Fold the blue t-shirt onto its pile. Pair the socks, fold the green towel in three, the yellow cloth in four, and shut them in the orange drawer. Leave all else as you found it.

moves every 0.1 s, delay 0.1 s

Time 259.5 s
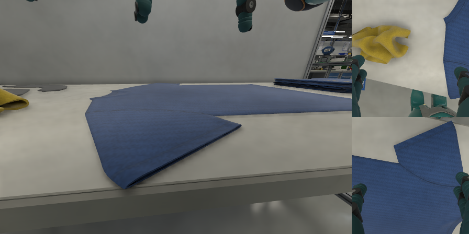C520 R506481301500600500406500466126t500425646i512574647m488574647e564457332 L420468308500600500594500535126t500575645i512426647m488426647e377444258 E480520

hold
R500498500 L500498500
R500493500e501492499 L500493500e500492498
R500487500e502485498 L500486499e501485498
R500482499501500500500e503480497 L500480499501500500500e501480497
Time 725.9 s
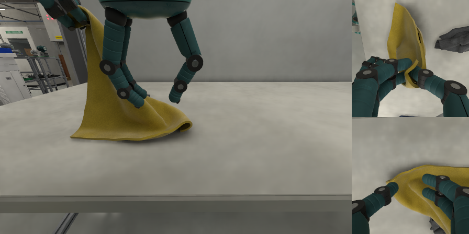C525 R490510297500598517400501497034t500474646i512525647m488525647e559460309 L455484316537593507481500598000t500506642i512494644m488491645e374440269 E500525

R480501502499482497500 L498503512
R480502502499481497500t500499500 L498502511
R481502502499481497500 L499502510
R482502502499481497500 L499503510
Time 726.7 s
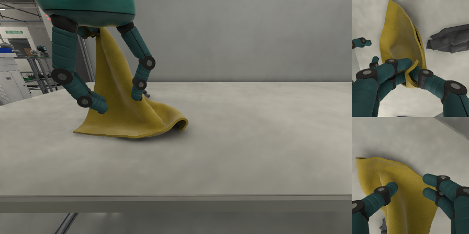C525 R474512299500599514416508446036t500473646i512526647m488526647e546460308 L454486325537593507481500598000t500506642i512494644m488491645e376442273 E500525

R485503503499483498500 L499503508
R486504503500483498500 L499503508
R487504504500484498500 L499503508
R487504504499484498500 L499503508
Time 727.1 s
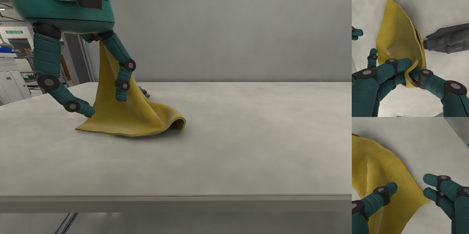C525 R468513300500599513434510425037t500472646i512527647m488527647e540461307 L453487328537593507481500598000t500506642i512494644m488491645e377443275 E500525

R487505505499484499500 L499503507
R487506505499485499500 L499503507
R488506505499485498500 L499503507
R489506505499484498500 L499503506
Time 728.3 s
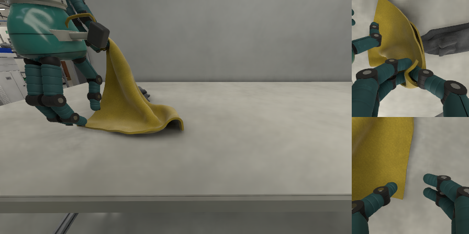C525 R454521306500600509491509401037t500472646i512527647m488527647e528464304 L452491336537593507481500598000t500506642i512494644m488491645e379445279 E500525

R497500506500503500500 L499502502495502500500e505499505
R494501512501507500500e494496498 L499504504489503499500
R494501514501508500500 L500505505487502498500
R494501513502508500500 L500504504487502498500
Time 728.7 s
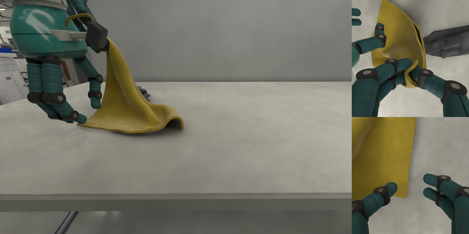C525 R453520309501600509486509401037t500472646i512527647m488527647e527463303 L452491336538593499483508598000t500506642i512494644m488491645e381445282 E500525

R495501510502508499500 L500504503487503498500
R496502509502507499500 L500503503487503498500
R497503508501504500500 L500502502492501499500
R498504506 L500502501
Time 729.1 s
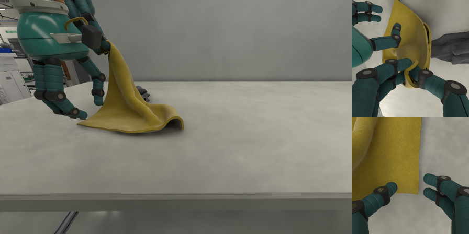C525 R451521314503599511475512404037t500472646i512527647m488527647e523462302 L452492337541589479488528595000t500506642i512494644m488491645e388448288 E500525

R499505505500501500500
R499507505 L500501501
R499508504500501500500 L500501501
R499508503
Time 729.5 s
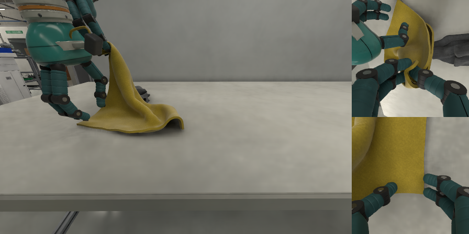C525 R450523316503599511473512404037t500472646i512527647m488527647e522464301 L452493338541588477488530595000t500506642i512494644m488491645e388449289 E500525

hold
R500501500
hold
hold
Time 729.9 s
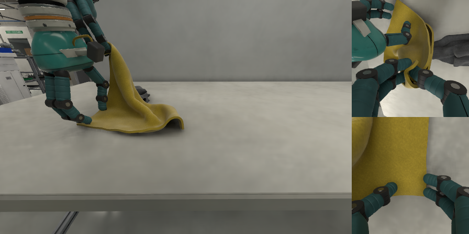C525 R450525317503599511472512405037t500472646i512527647m488527647e521465301 L452493338541588477488530595000t500506642i512494644m488491645e388449289 E500525

R500502500498500501500
R500504501497500502500
R501505502496500502500
R501505501496500501500
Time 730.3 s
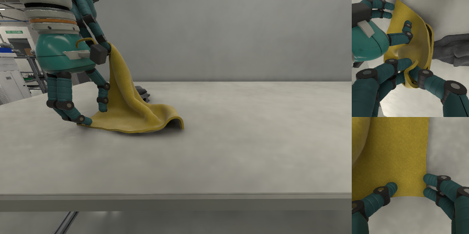C525 R450526317501600508472508404037t500472646i512527647m488527647e522466301 L452493338541588477488530595000t500506642i512494644m488491645e388449289 E500525

hold
hold
R500500500
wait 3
R500502500
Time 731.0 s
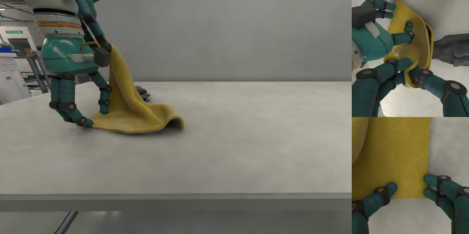C525 R450527318501600505472506404038t500472646i512527647m488527647e522467302 L452493338541588477488530595000t500506642i512494644m488491645e388449289 E500525

R500503500
R500503500
R500504500
hold
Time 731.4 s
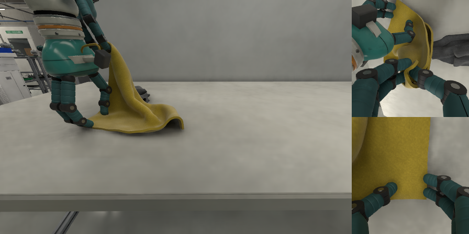C525 R450528318501600505472505404037t500472646i512527647m488527646e522468301 L452493338541588477488530595000t500506642i512494644m488491645e388449289 E500525

hold
Ri500501500
hold
Rm500501500
hold
Ri500501501
Rt500500499m500501501
hold
Rm500502501
Rt500503500i500499500m500499500
R501504501t500507499i500495499m500495499
R501503502t500516496i500488497m500487497
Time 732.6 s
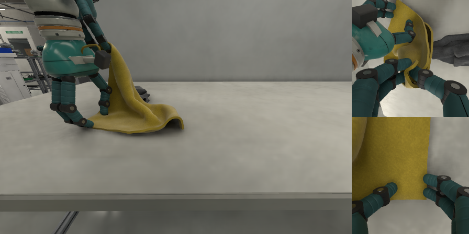C525 R450528318501600505472505404036t500473645i512526646m488526646e522468302 L452493338541588477488530595000t500506642i512494644m488491645e388449289 E500525

Rt500525490i500480494m500479494
R500503502t500526487i500478492m500478492
R500502501t500517493i500484495m500484495
R501501501t500507499i500492499m500492498
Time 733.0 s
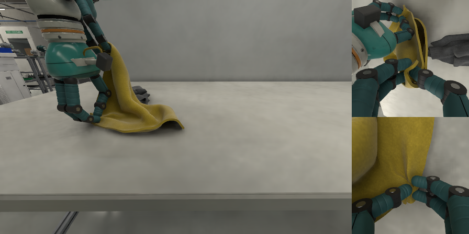C525 R450529318501600505472505404000t500494638i512509641m488509642e522468301 L452493338541588477488530595000t500506642i512494644m488491645e388449289 E500525

R501502502t500504501i500495500m500495500
hold
R501503502t500503500
R501504502t500505499i500493498m500493498
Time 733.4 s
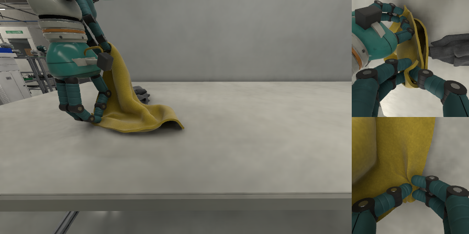C525 R450529319501600506472506404000t500494640i512509644m488509644e522468302 L452493338541588477488530595000t500506642i512494644m488491645e388449289 E500525

R501504502t500507497i500491497m500491497
R501503502t500510496i500489496m500488496
R501503503t500516491i500484493m500483493
Rt500518490i500482492m500482492
R501504502t500520489i500481491m500481491
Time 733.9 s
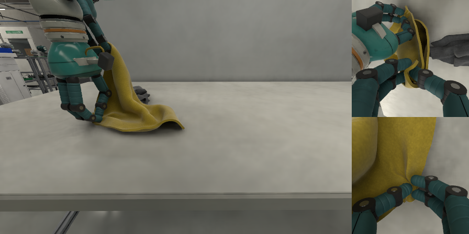C525 R450529319501600505472505404000t500494641i512508644m488508644e523468302 L452493338541588477488530595000t500506642i512494644m488491645e388449289 E500525

R501503502t500520488i500481491
Rm500481490
Ri500480490
hold
hold
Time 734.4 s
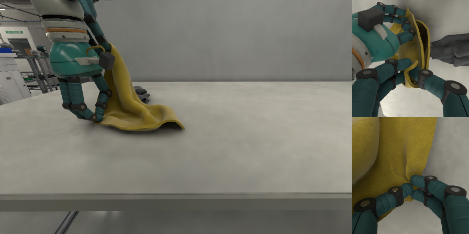C525 R451529320501600505472505404000t500495641i512508644m488507644e523468302 L452493338541588477488530595000t500506642i512494644m488491645e388449289 E500525

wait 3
R501499500 L499499501
R502495499 L498497501
R503491499t500520487 L498495502501500500500
R503488498t500521487 L498494501
R504486498499500499500 L498494500501500501500
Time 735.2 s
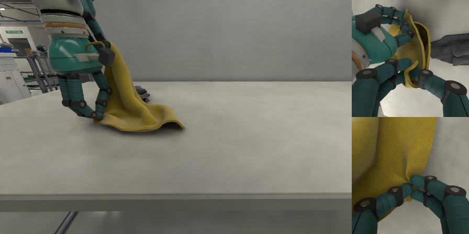C525 R451526319501600506472506404000t500495641i512508644m488507644e524467302 L451492338541589478488529595000t500506642i512494644m488491645e388448289 E500525

R504486497 L498493500
R506485497500499502500m500481490 L498492500502500501500
R508484496501498505500 L497490500503500501500
R512483495501498505500 L496488500503501501500
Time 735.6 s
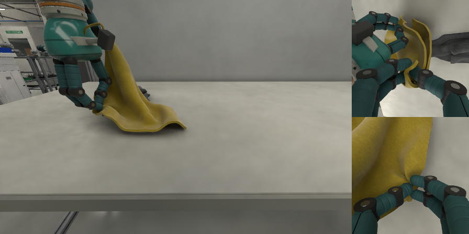C525 R453520318500600505473505404000t500495641i512508645m488507644e526464303 L450489338540590480487527595000t500506642i512494644m488491645e388447288 E500525

R514482494501498505500i500480490 L495488500503501502500
R515480495501499505500 L495487500503501502500
R516479495501499505500e526490505 L496486500503501502500
R517479496501498505500e527490504 L496486500503500502500
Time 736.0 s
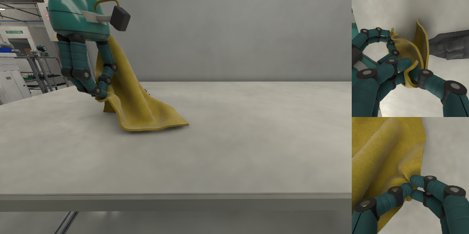C525 R459512316492599508475505403000t500495641i512507645m488506644e537461307 L448483338537591484488522597000t500506642i512494644m488491645e387444287 E500525

R518479498500497505500e527492504 L497486500504500502500
R518478499500497505500 L498487499504501503500
R518476500500497506500 L498486498503502504500
R519475501499497506500 L498485497503502504500
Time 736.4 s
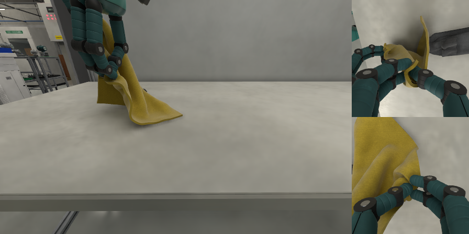C525 R467502315484598508478505403000t500495641i512507645m488506644e549457309 L447478338534593488488517598000t500506642i512494644m488491645e387441285 E500525

R521476501499496506500 L499487496504502505500
R522474501500496506500 L499487495504502505500
R522474500499496506500 L499487495503502505500
R520475500499496506500m500481490 L499487494504502505500
